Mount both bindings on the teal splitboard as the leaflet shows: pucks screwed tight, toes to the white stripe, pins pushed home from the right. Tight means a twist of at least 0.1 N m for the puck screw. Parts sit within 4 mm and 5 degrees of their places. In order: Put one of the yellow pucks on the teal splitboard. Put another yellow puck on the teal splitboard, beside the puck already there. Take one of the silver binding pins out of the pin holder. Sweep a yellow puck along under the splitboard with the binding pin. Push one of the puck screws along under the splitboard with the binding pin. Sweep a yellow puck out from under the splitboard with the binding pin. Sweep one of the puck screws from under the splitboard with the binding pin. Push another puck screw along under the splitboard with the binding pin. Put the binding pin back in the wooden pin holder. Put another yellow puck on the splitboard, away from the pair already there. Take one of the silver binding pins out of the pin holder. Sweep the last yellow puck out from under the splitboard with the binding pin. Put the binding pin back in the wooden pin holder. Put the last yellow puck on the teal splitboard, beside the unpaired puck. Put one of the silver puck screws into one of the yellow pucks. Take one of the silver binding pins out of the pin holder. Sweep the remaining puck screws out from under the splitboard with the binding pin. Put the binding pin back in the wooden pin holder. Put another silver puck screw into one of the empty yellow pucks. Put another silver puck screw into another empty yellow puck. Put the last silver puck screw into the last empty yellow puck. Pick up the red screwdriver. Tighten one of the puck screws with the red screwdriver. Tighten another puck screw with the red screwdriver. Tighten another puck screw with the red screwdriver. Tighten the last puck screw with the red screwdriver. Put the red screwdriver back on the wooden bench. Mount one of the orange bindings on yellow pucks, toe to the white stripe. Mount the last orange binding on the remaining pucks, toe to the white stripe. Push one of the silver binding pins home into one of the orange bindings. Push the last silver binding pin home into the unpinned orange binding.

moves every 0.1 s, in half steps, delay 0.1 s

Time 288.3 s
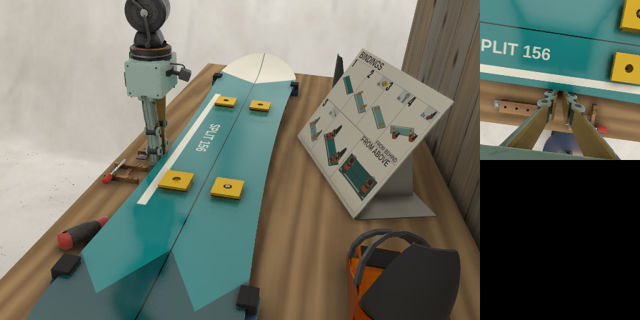C527 R456621495504600499483500401012e373449494

R504500523
R504500523
R504500523
R504502523
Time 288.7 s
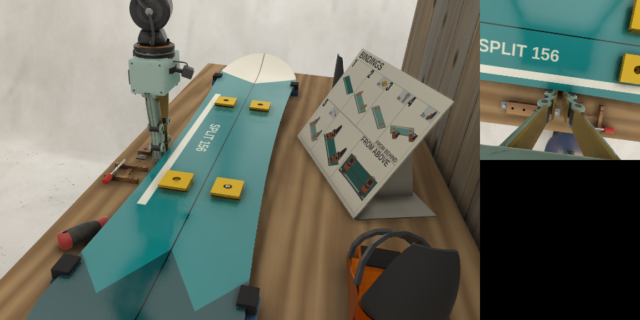C527 R457621500504600499483500401012e374450497

R504500523
R504500527
R505500529
R507500532
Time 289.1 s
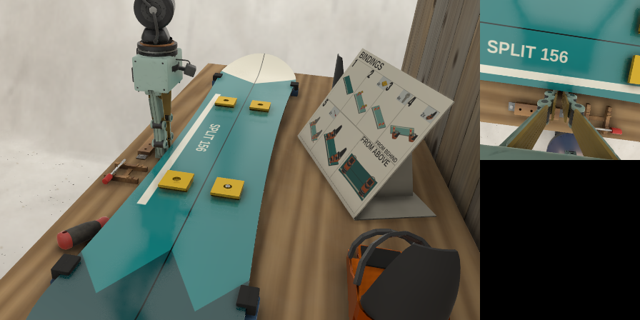C527 R458621506504600499483500401012e374450500

R507498532
R505500531
R505500533502498498500
R505500533
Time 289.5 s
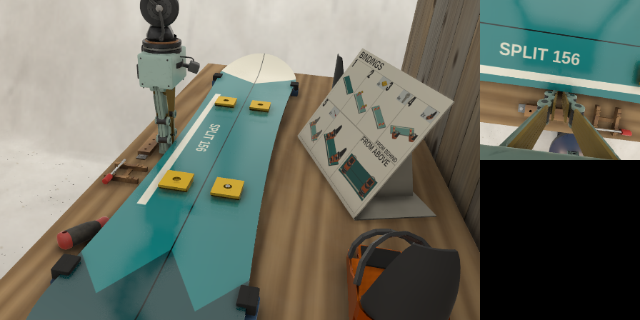C527 R459621512504600499483500401012e375451504

R505498531
R505500531
R505500531
R505500531
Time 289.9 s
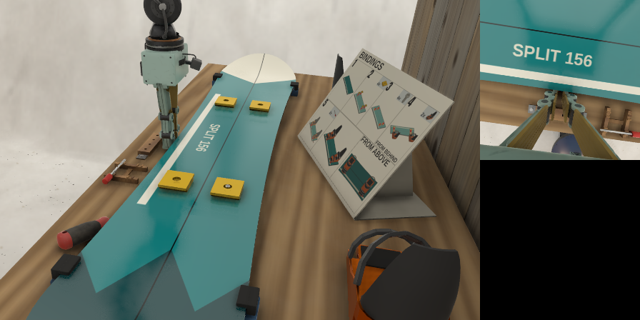C527 R460621519505600500484500401012e375452508

R505500531
R505500531
R507500533
R507500533
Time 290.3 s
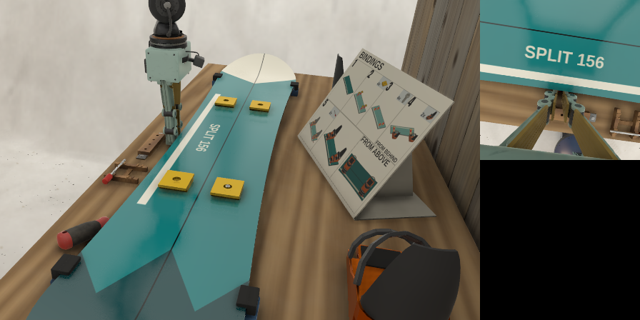C527 R461621526505600500484500401012e375453512

R505500531
R503500531
R505500533
R505500531
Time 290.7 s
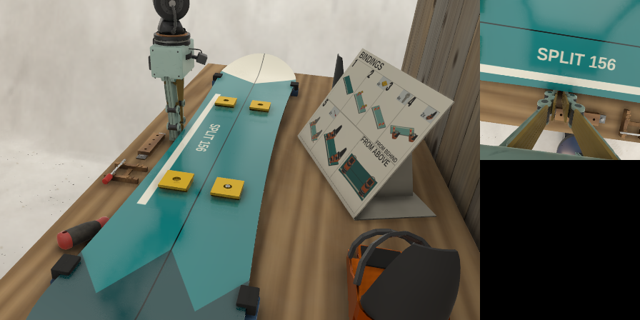C527 R462621533505600500484500401012e376454516

R505500529
R505500519
hold
hold
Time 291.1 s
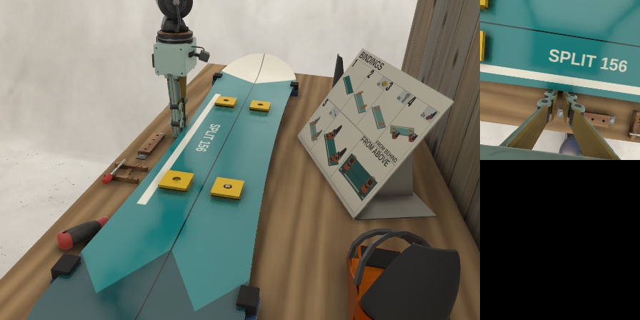C527 R464621539505600499484500401012e376455519

hold
hold
R499500504500494500500
R499500508500484500500
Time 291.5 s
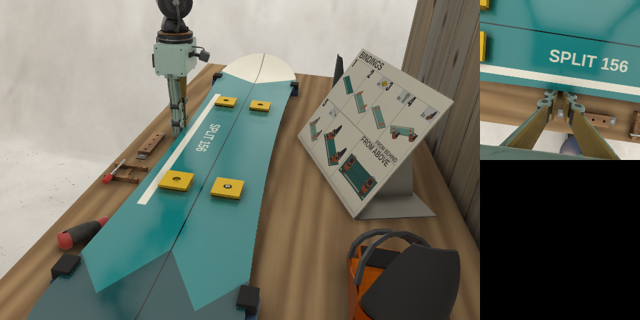C527 R464621539505600500484501401012e376455519

R495500503498476500500
R495500495498472500500
R496500497500476500500
R499500506502482502500
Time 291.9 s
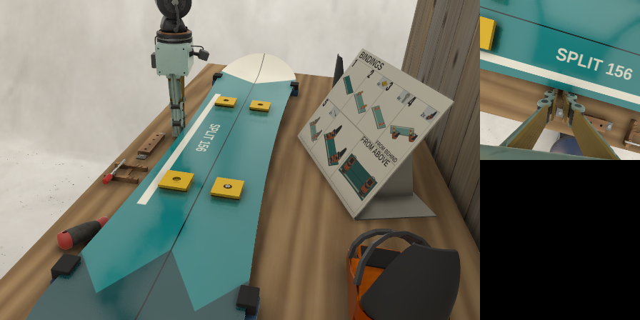C527 R463621539505600500500500400012e376455519

R500500510500484502500
R501500508500482500500
R499500508500482500500
R499500506500482500500
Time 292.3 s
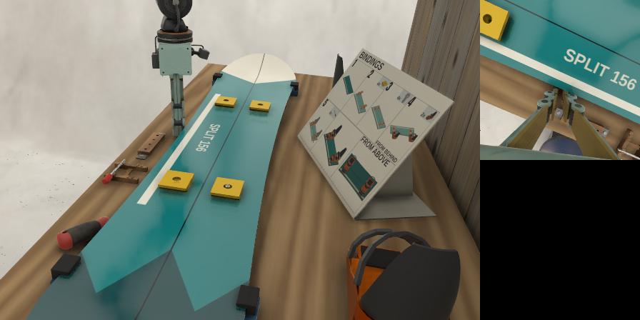C527 R463621540504600501513500401012e376455520

R499500506500482500500
R499500506500480500500
R499500506500480500500
R499500504500480500500
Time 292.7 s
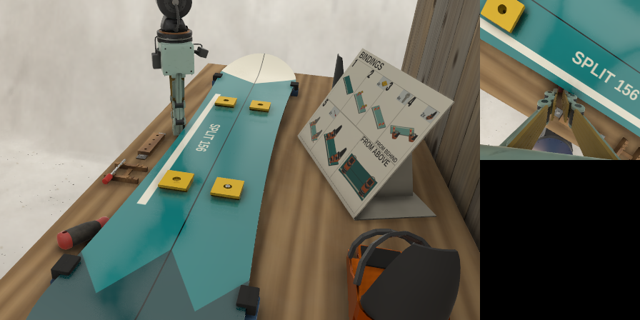C527 R463621542504600501527500404012e376455520

R498500502500480500500
R500500502502480500500
R500500502500480500500
R500500502500480500500
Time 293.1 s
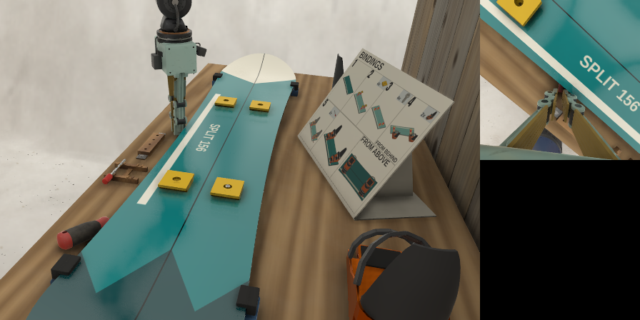C527 R462621543504600502542500409012e376455520

R499500504500482500500
R500500502500482500500
R500500502500480500500
R500500500500478500500
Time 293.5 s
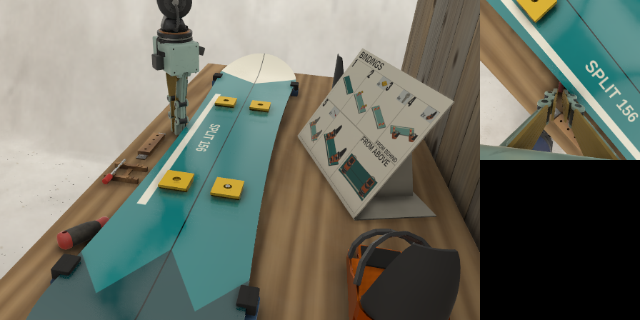C527 R462621543504600502554500416012e376455520

R500500500500480500500
R500500502500480500500
R500500502500480500500
R500500502500480500500
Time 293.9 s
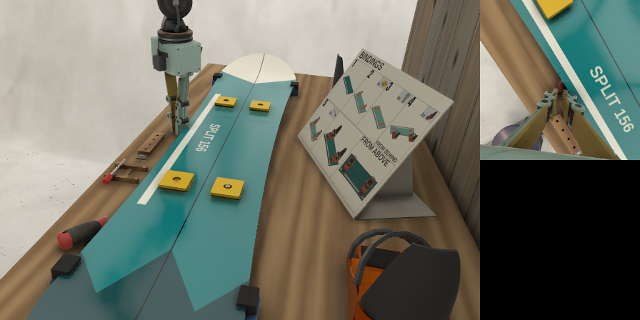C527 R462621543503600503567500425012e376456520

R500500500500480500500
R500500500500480500500
R500500500500480500500
R500500502500480500500
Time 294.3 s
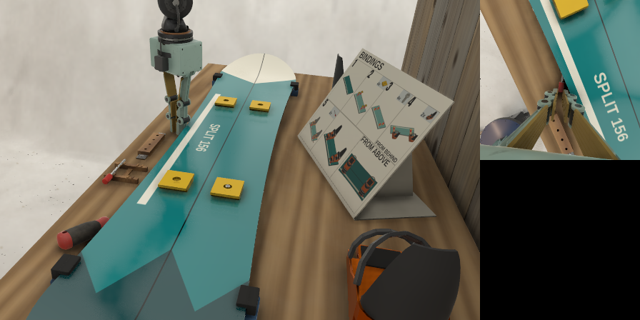C527 R462621543503600503577500436012e376456520

R497500506500482500500
R491500509500486500500
R482500511500492500500
R475500514
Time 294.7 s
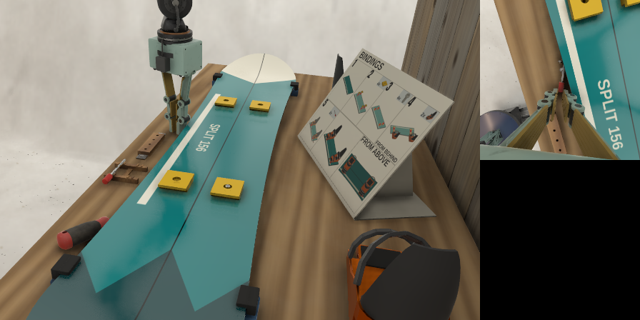C527 R461621544503600504585500447012e376455521

R473500516
R473498518
R471500518
R475500516
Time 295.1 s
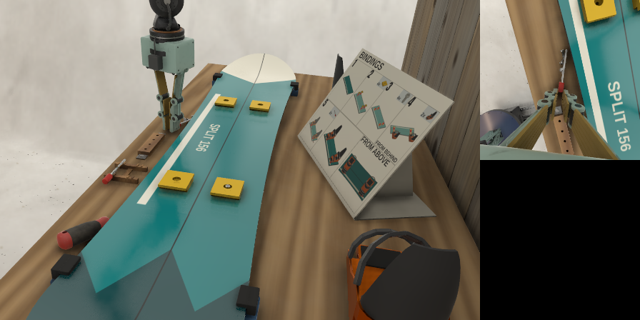C527 R456621548503600504585499448012e373453523

R489500506504500501500
R503496496
R507486493504500501500
R503472496
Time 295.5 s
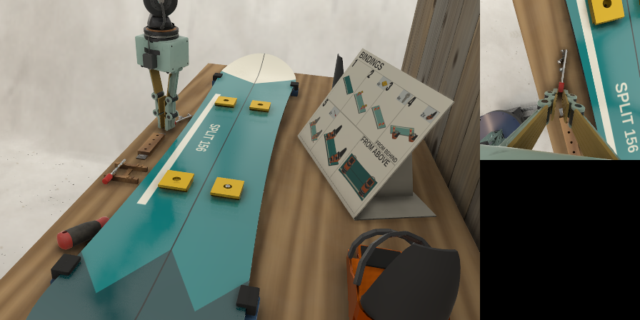C527 R453621549503600505585500448012e371451523

R495454491
R489448482
R479456466
R472470457
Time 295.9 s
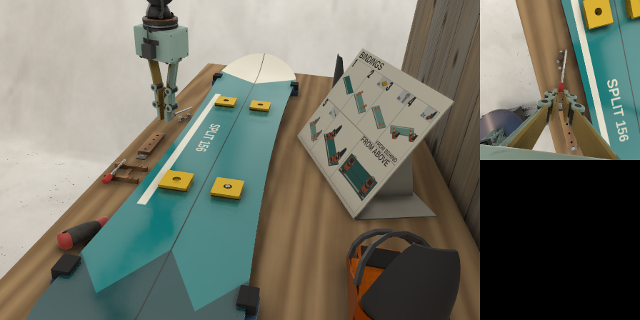C527 R452613547504600506585500448012e367446520

R473486455
R476496462
R485502477
hold
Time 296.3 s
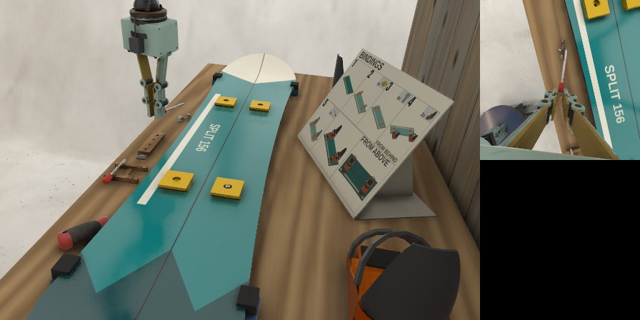C527 R447609538504600507585500448012e362441514

hold
hold
R498502473500496498500
R497502445500490498500
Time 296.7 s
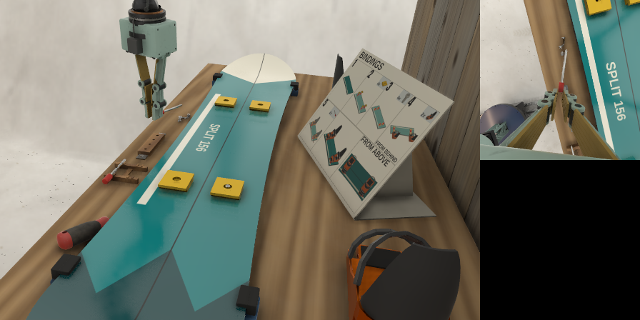C527 R446609537503600505585500448012e362441513

R495502414502486498500
R496502398502486500500
R496504386500484502500
R494504386498484502500
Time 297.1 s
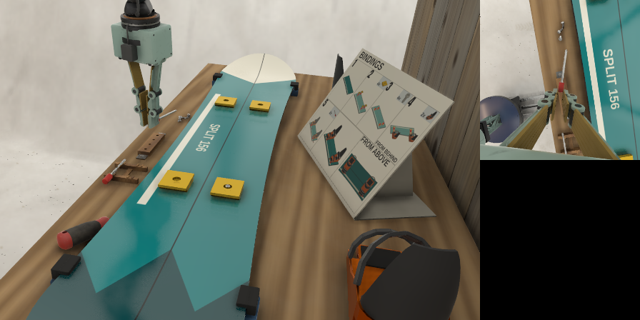C527 R445609521504600507590500456012e361439505

R494504386498484500500
R494504384498482500500
R494504382498482500500
R494504384496484501500
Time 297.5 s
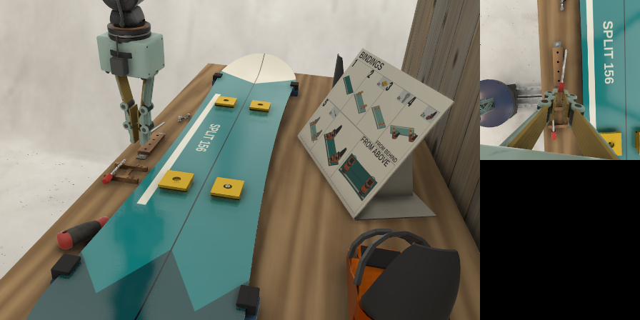C527 R444610497503600509595500468012e362439490

R494504386496484499500
R495506390496484499500
R497508404498486500500
R497510427498488502500
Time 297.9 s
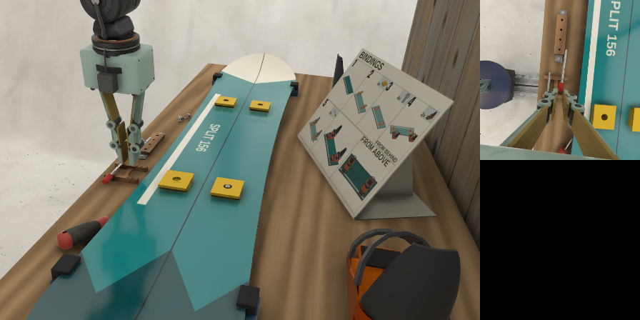C527 R443611472502599510598500480012e362440476

R499518455
R501526480496498499500
R501530496
R500530502
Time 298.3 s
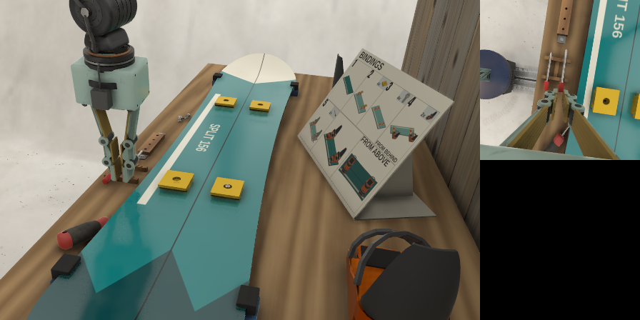C527 R443615461501600510599501485012e364443469

R500524502
R500516500
R500506500
hold
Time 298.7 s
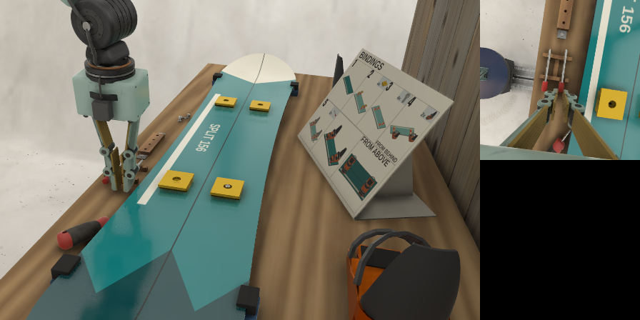C527 R442620461501600509599500485012e367445469

hold
hold
R500500500500500500513
hold
hold
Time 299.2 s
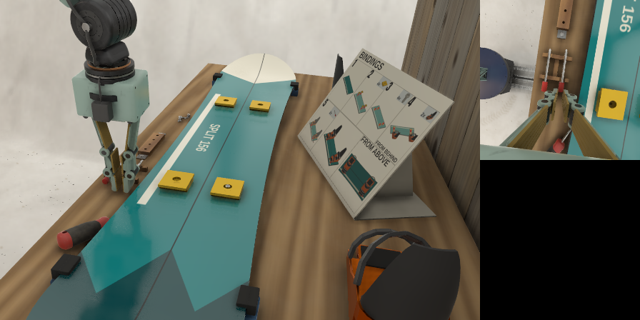C527 R442620461501600509599500485014e367445469

hold
R500496500
R500474502
R501452506500498500520
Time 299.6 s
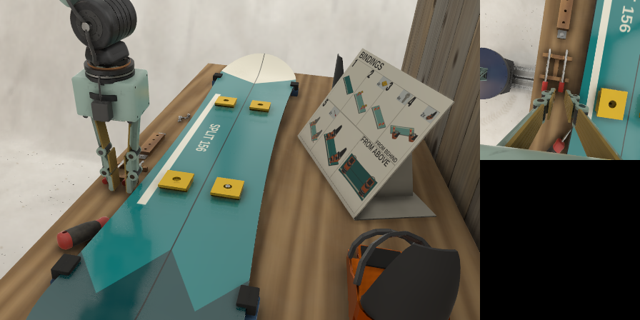C527 R442619461501600509599500485026e367445469

R507448533498492500500
R514464567498486500500
R517482596498480502500
R518492606498476500500
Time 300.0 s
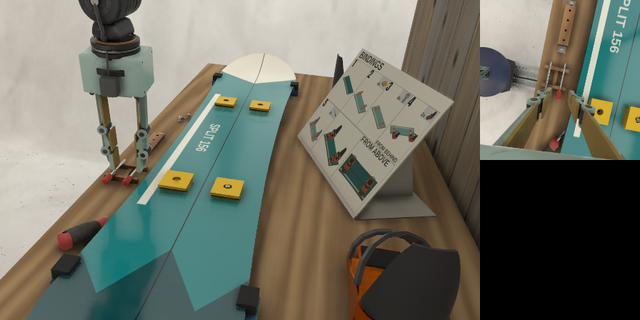C527 R444610471501600508600499492046e362441475

R520500615498476500500
R520500615498476500500
R522500615498476500500
R520498615500474498500
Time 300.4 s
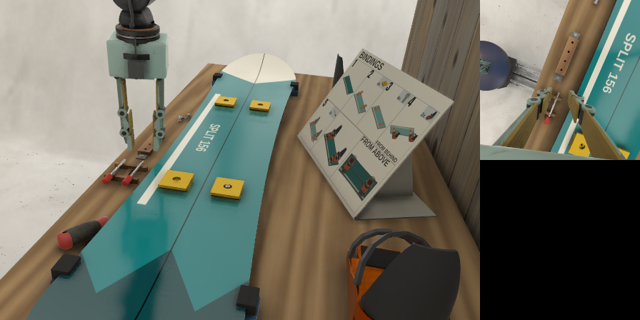C527 R449610495500600505599500510046e365441489

R522498615500474498500
R521500613500476498500
R520500615500476498500
R521498613500476498500
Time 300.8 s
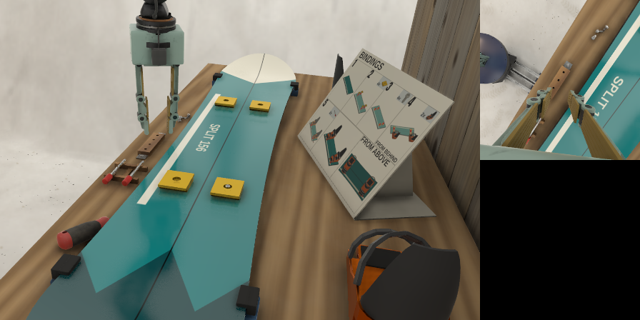C527 R453609519500600502596500528046e367444504

R522498615502476498500
R521500613502476500500
R521498611500476498500
R521498609500476498500
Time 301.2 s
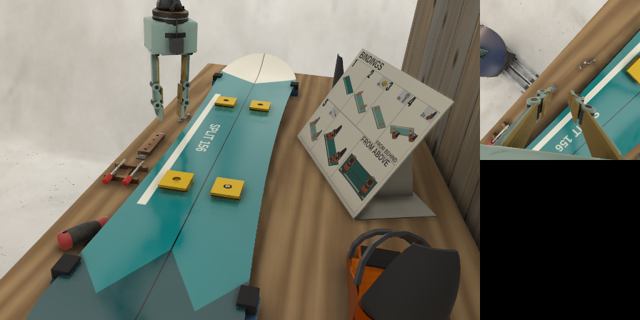C527 R458609543499600501589501545046e370449518

R516500592500480498500
R513502569502486498500
R510500542502492498500
R505500521502496498500
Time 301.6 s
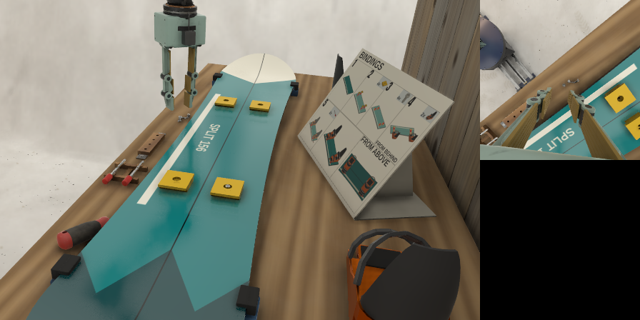C527 R461608561500600499582501557046e371454530

hold
hold
hold
R500500500
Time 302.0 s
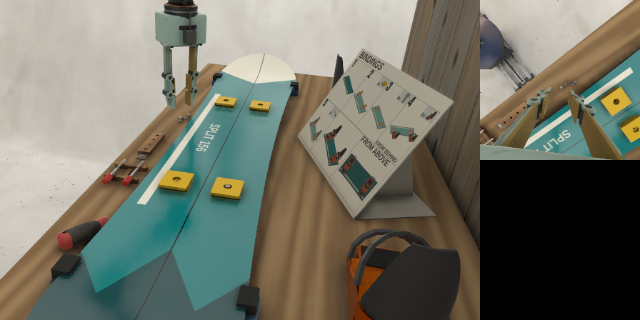C527 R461608563500600499582500557046e371454531

hold
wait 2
R500500500500500500472
hold
hold
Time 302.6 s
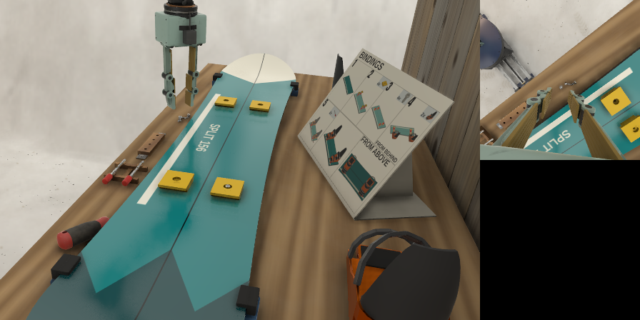C527 R461608563500600500582500557043e371454531

hold
hold
hold
R500512500
R502532502
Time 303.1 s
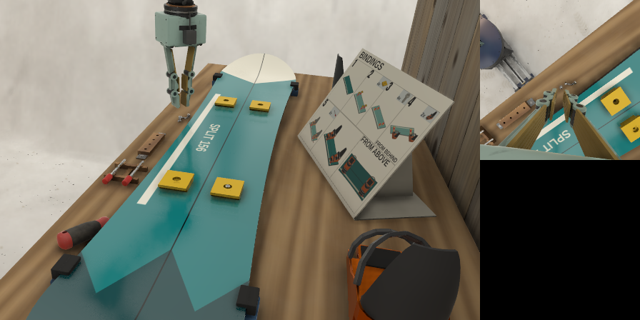C527 R461608563500600500582500557018e371454531

R503546505
R503544505
R500534502
R500526502
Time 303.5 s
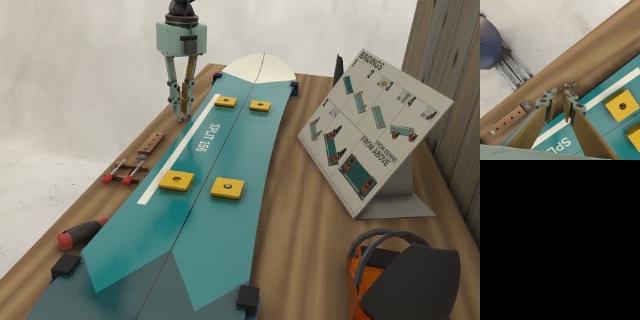C527 R462616563500600500582500557018e375458533

R500516502
R500512500
R500508500
hold
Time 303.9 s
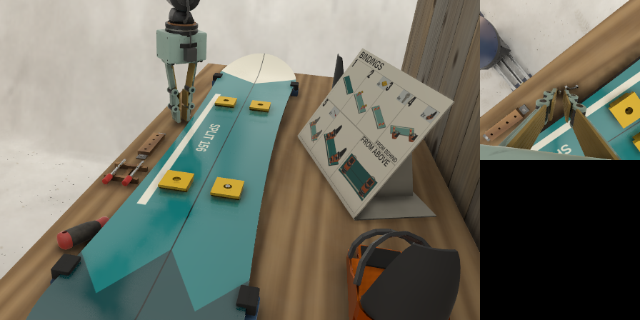C527 R462620564500600500582500557018e376460533

hold
R500500500502500500482
hold
hold
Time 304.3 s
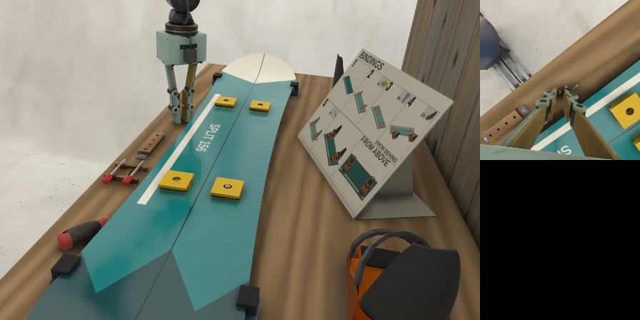C527 R462621564500600500582500557018e377460533

hold
hold
hold
hold
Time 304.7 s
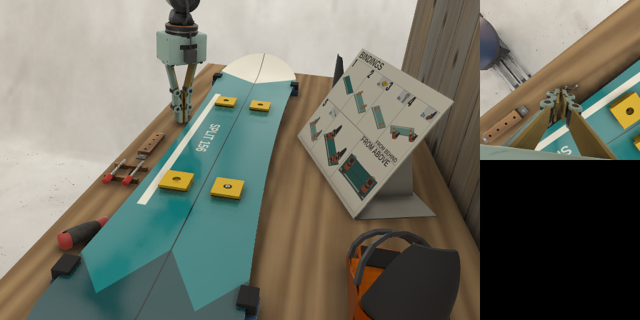C527 R462621564500600501582500557003e377460533

hold
R484496485498500500500
R468494473494500497500
R471494477484500487500
R483496495469500479500
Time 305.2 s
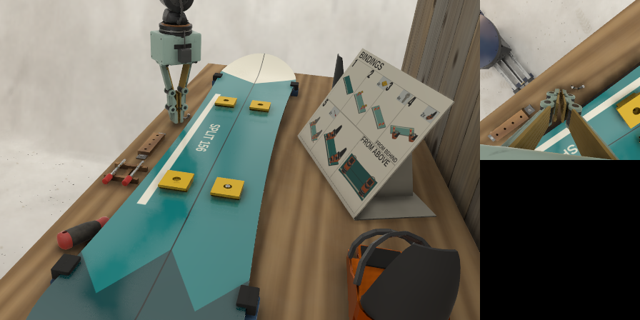C527 R458620560502600498582499557003e374457532

R491498509459500475500
R494496511456500473500
R496498512456500473500
R496498512456500471500
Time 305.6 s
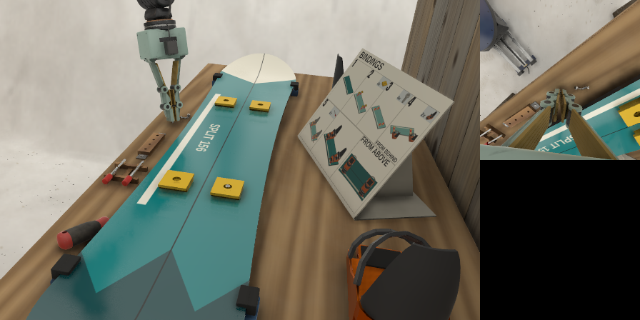C527 R455620561519595474582500558003e367455544

R496500512454500468500
R494504513451500466500
R494506515449500464500
R496504515453500466500
